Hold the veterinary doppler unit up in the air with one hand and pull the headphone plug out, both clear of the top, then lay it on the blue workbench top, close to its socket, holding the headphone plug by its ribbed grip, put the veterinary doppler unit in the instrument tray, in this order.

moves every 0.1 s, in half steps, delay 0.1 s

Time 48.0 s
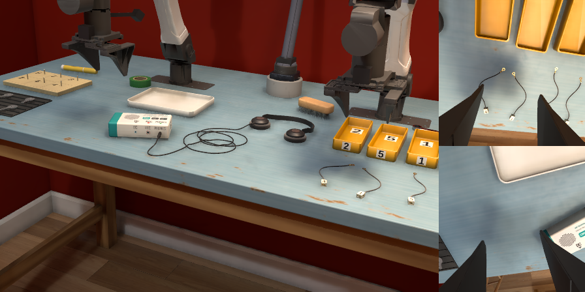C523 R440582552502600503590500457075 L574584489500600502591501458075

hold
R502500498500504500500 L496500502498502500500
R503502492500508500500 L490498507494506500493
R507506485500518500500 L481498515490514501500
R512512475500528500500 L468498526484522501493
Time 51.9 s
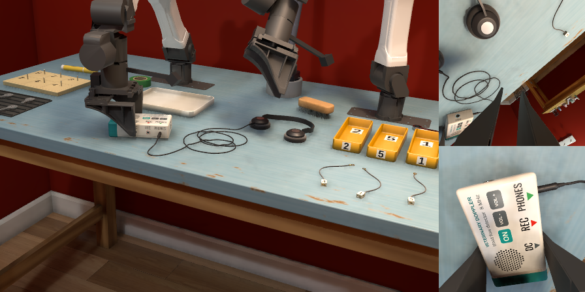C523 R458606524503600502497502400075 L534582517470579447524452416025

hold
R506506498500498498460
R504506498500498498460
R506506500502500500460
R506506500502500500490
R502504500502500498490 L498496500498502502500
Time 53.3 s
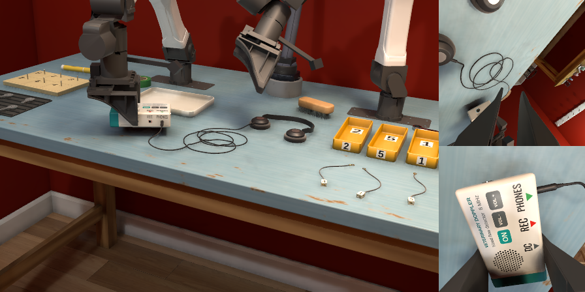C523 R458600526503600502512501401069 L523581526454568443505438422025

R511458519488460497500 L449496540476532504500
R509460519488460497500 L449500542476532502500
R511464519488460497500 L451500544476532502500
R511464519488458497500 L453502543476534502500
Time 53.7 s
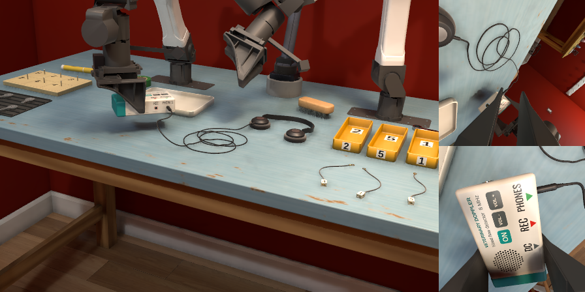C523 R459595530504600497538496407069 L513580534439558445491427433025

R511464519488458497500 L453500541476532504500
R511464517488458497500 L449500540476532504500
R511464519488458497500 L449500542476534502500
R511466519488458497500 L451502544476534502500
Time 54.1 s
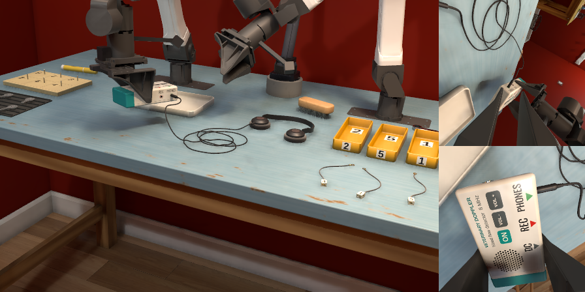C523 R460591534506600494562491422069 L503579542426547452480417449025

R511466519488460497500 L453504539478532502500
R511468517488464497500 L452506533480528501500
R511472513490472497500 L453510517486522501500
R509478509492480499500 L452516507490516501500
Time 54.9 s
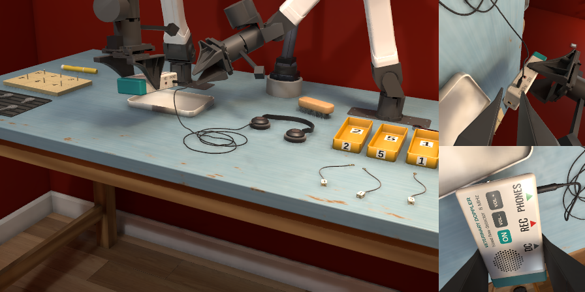C523 R461587539510599490583486446069 L488582548415539464471409470025

hold
hold
L490500497
L483500493500502502500
L475498488502502504500
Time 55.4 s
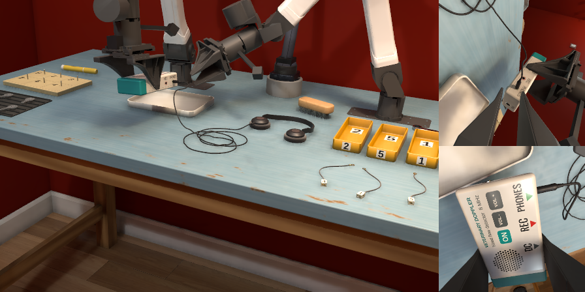C523 R461587539510599489583486446069 L487582548415539464471409470025

L473496484
L471498484
L473502486
L475508490502502500500
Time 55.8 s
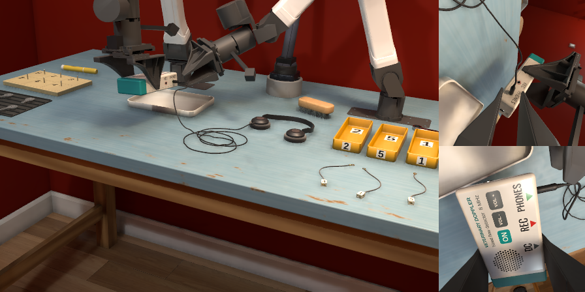C523 R461587539510599489583486446069 L482581545414538465473409469025

L477510492
L481508493
L485508493
hold
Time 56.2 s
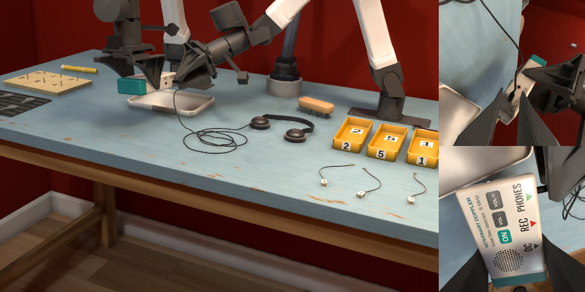C523 R461587539510599489583486446069 L478583543414538466473409469025

hold
hold
L496498506
L497496508
L498498504
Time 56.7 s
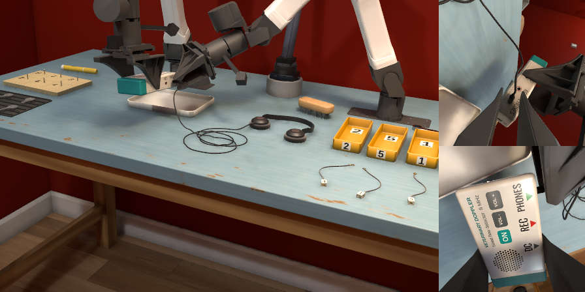C523 R461587539510599489583486446069 L477583544414538466473409469025

hold
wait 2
L501496508
L501494510
hold
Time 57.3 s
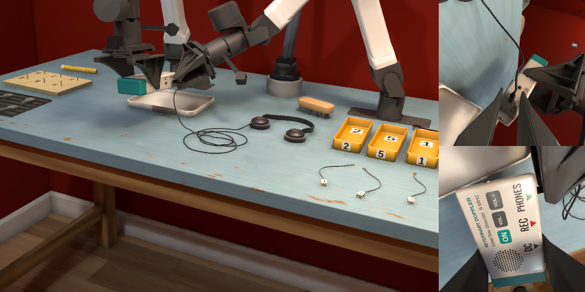C523 R461587539510599489583486446069 L477583545414538466472409469025

L500494502
hold
hold
L500492500500498502475
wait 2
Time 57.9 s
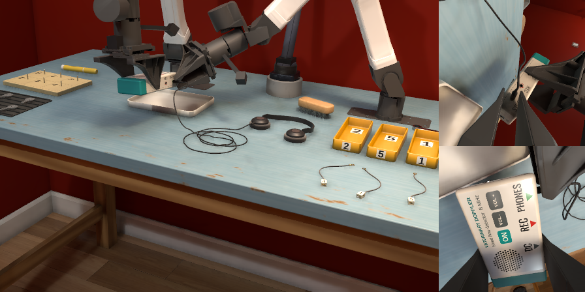C523 R461587539510599489583486446069 L478583545414538466472409469010

hold
R498488504498498500500 L508498493498496498500
R483490515502496506500 L521504478496488494500
R474492526507492512500 L532510466493482490500
R462496533511490515500 L545514451489476487500
R451498542513488519500 L556516438487470483500
R439498550518486525500 L567520427485464481500
R432500559522484526500 L576522416482460479500
R424500566524484530500 L584522408482456477500
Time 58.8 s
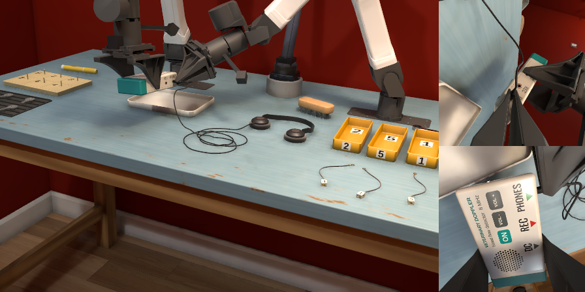C523 R460587540509599491583488446069 L478583543415538464472409469006

R426500565524486528500 L580522410482456477500
R457494545517492517500 L550514444
R487488521
hold
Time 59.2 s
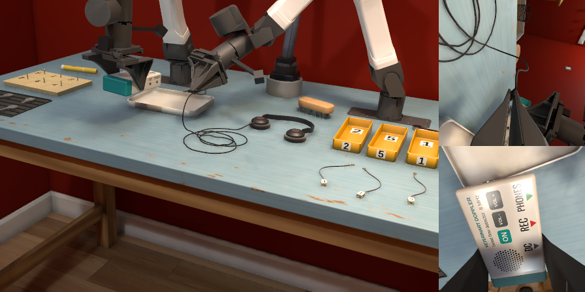C523 R451588547496600501587504450069 L488585532427542446470409470006

hold
hold
R499490508500502502500 L508502493502494498500
R501492514500510500500 L504504496510494495500
R508494524500520500500 L496506500520494493500
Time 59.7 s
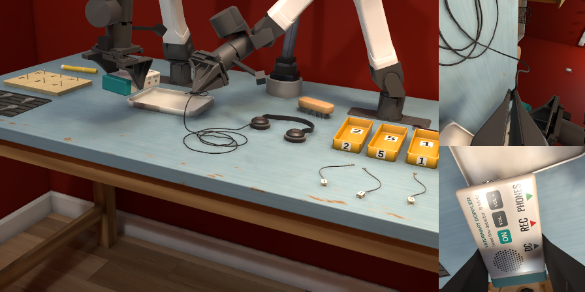C523 R450588548495600502586505450069 L489586532428543446469410469006

R506494532498530500500 L490508501529492492500
R506494534498536500500 L490512503535492491500
R508496533498540500500 L488518505537492489500
R510496533498540498500 L488524507539492487500
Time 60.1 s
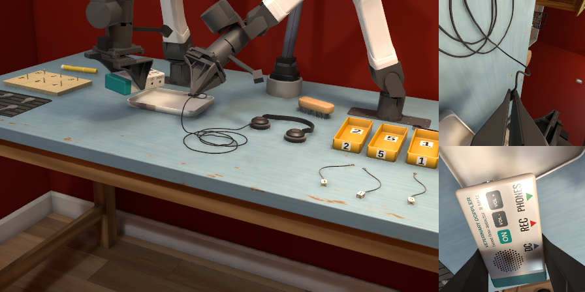C523 R451589553496600503576505435069 L487588532432556452466419453006

R509496535498540498500 L488524507539492487500
R508496533498540498500 L488522507541492487500
R510496533498542498500 L489520509541492489500
R512496531498542498500 L487518509539492489500
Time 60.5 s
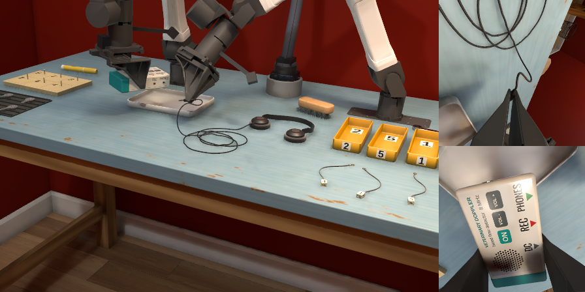C523 R453590560498600504556504417069 L485592534440572466463437431006

R516496531498540498500 L489518509539492487500
R520498527498540498500 L488520507539492487500
R526498524496542498500 L490520507541492489500
R530500522496542498500 L490520507539494489500
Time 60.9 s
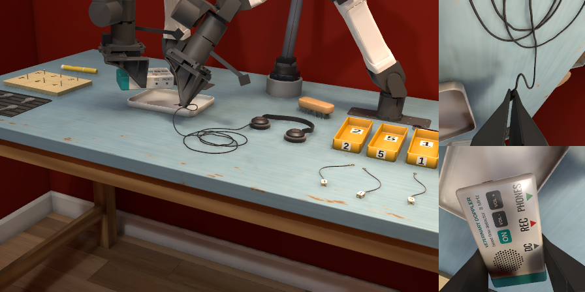C523 R455591566499600504530504405069 L482595536447583485463461416006

R532500522496542498500 L489520509539494487500
R530500520498540496500 L489518509539492487500
R533500518498540496500 L491518509537492489500
R535500518496540496500 L494522506529494492500
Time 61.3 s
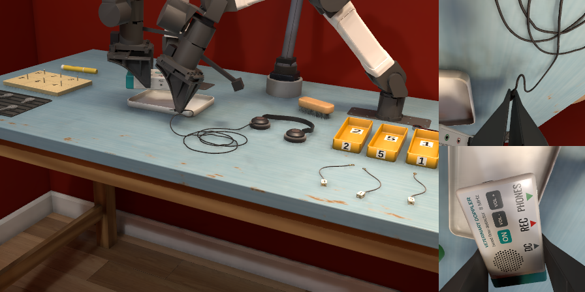C523 R461593570501600504502504400069 L480598537453588506465488407006

R535498518496540498500 L496526504522496492500
R533498518496540498500 L498530502514498495500
R531500514496536496500 L498530500
R527500512496528496500 L500524500
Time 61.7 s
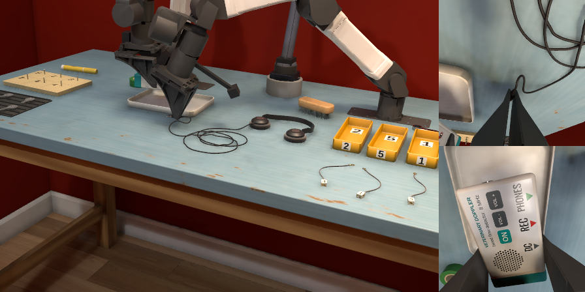C523 R466594574502600503475503403069 L478602538456588518468503405006

R519498507496520498500 L500520500
R512494499
hold
hold
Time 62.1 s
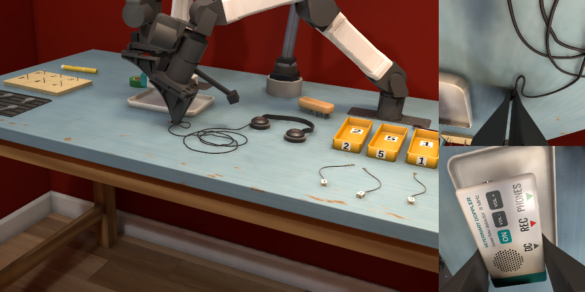C523 R470595577503600502462503408069 L478605539456588519467504406006

hold
L502510500502498498514
hold
hold
L502508498
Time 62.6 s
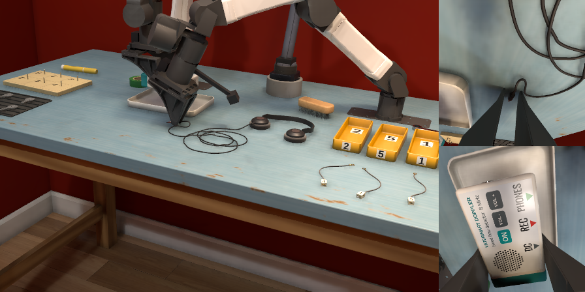C523 R470595577503600502462503408069 L478605539456588518468504405020

L502504498
L502496498
R504496496 L506482498
R504502494 L512464495
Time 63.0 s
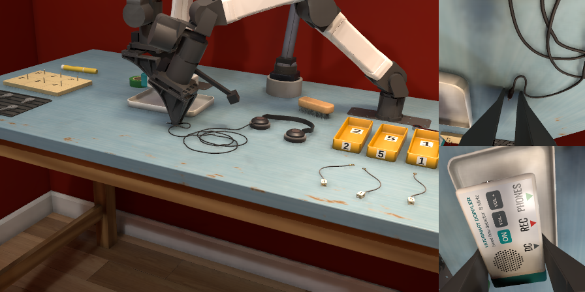C523 R470595577503600502462503408069 L478604538457588519468504405020

R506512494 L527450490
R504524494 L547436483
R504532494 L564430475
R504534494 L580432472
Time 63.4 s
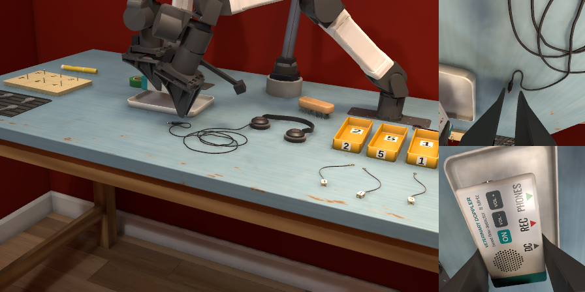C523 R470598577502600502461503408069 L484597536458589519468505405020

R504530494 L590438469
R504524494 L592448471
R504516494 L579460476
R503510492 L557472484
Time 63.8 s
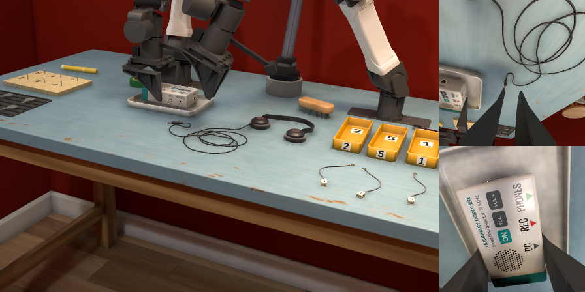C523 R470605577503600502461503408069 L500585530456588518469504405020

R504506494498502498500 L535480491
hold
hold
L504496502
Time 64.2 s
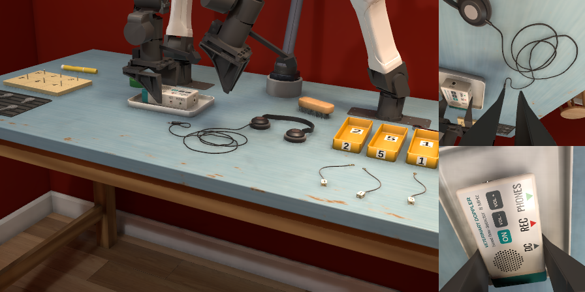C523 R470605577503600502461503408069 L507582527457588519468505405020

hold
hold
hold
hold
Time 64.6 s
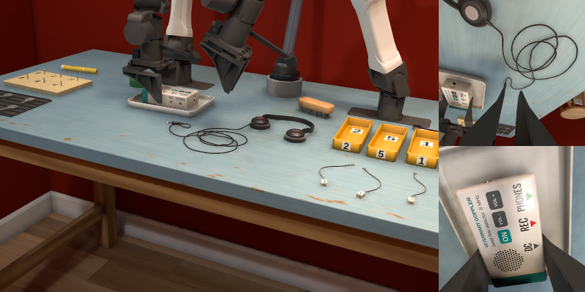C523 R470605577503600502461503408069 L507582527457588519469505405020

hold
R504506494498500498510
hold
hold
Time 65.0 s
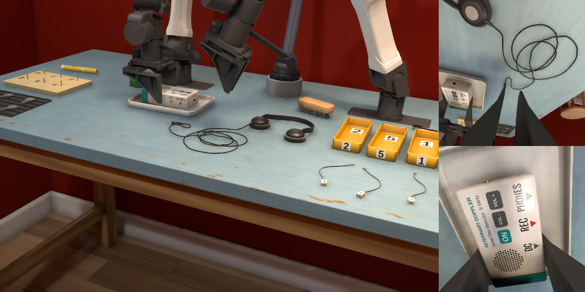C523 R470605577503600502462503408071 L507582527457589519469505405020

R502504498
R502502498
R504494498
R504484498
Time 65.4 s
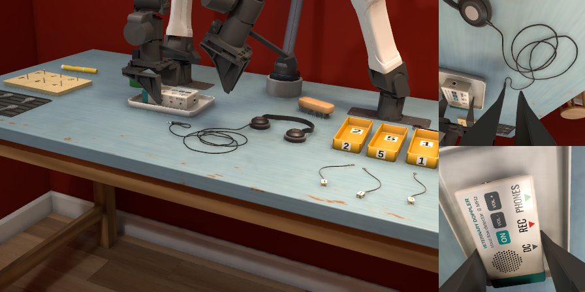C523 R470605577503600501461502408075 L508582527457589519469505405020

R502468498
R502452494
R504440496
R502432498
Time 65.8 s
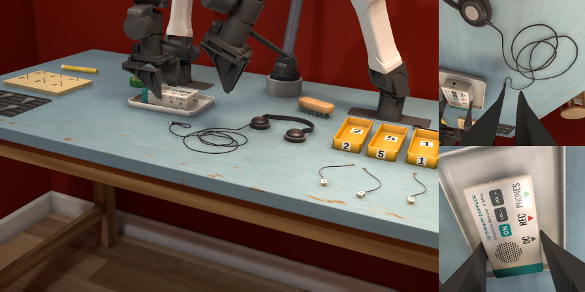C523 R470600577503600502462503408075 L508582527457589519469505405020

R502424500
R502426500
R504444500
R504464502
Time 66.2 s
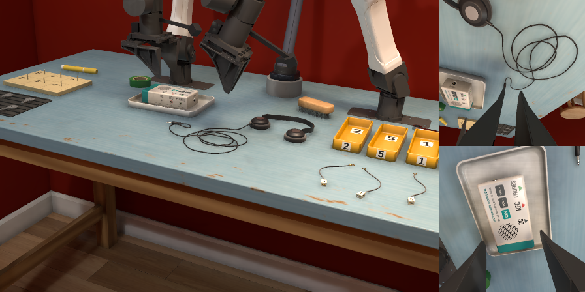C523 R470587576503600501461502408075 L508582527457589519469505405020

R502480500
hold
hold
hold
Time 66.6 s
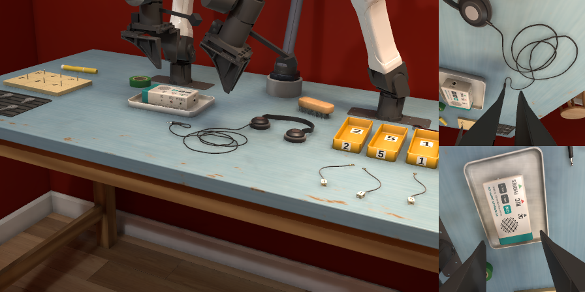C523 R470583577503600501462503408075 L508582527457589519469505405020

R502496500
hold
hold
hold
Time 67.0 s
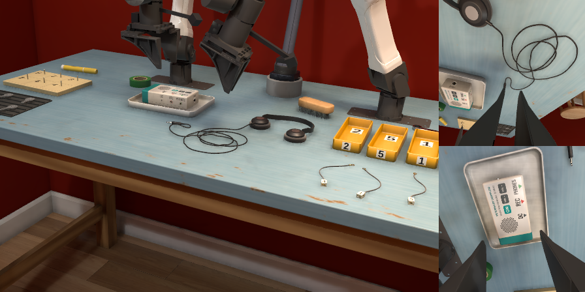C523 R470583577503600501461502408075 L508582527457589519469505405020

hold
hold
hold
hold
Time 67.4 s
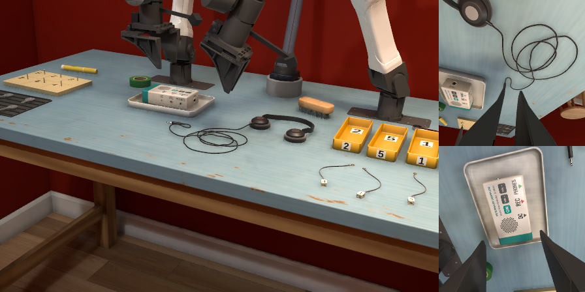C523 R470583577503600501461502408075 L508582527457589519469505405020

done
